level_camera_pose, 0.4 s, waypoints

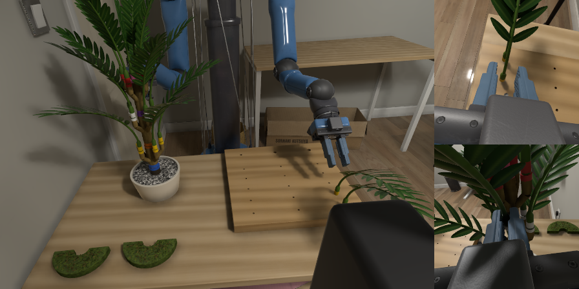R -220 253 666, 25 11 -96, -97 -3 -26, 10. L 303 443 566, 4 57 -82, -100 1 -5, 27. Base. Camera 1264, -3 55 84, 100 6 0
R445563417525511404403497474010 L576611392504557418400501495027 B500500500

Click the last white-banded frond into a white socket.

R445565416525515404403497474000 L576615386505558419400501495027
